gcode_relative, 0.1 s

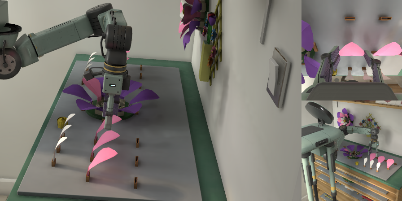R 601 -241 97, -6 0 -100, -1 -100 0, 69. Base. Camera 668 -1512 695, 4 92 -39, 100 -1 8

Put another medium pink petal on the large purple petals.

G91 G1 X0.0 Y0.0 Z0.5 A0.0 B0.0 C0.0 S68.9
